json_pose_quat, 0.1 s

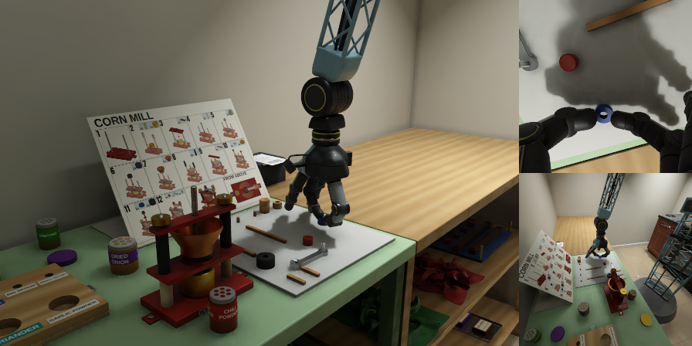R 565 -415 33, 0 0 -100, 71 -70 0, 17, tips 0 -23 158, 30 111 168, 0 17 159, -30 110 168. Camera 320 546 431, 37 -89 -28, -92 -38 -1
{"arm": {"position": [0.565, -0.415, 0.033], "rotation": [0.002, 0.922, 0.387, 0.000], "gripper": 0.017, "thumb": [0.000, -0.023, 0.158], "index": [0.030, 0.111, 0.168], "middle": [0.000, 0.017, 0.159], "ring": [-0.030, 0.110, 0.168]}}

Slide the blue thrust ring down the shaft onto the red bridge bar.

{"arm": {"position": [0.575, -0.390, 0.067], "rotation": [0.000, 0.922, 0.387, -0.001], "gripper": 0.002, "thumb": [0.000, -0.017, 0.156], "index": [0.030, 0.106, 0.170], "middle": [0.000, 0.009, 0.156], "ring": [-0.030, 0.103, 0.172]}}
